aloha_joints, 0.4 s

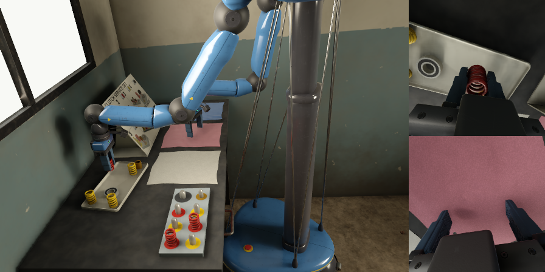R joints -36 4 97 0 -101 36, 390 10 830, 0 0 -100, 0 -100 0, 94. L joints 27 27 73 0 -99 -5, 541 451 874, 0 0 -100, 37 -93 0, 32. Torso joints 725. Base. Camera -333 1205 1545, 43 -77 -48, -89 -44 -9
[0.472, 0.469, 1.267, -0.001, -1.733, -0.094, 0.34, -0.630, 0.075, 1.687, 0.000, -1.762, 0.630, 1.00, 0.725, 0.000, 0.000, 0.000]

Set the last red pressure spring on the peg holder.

[0.559, 0.349, 1.536, -0.001, -1.886, -0.180, 0.28, -0.630, 0.075, 1.688, 0.000, -1.763, 0.630, 1.00, 0.725, 0.000, 0.000, 0.000]
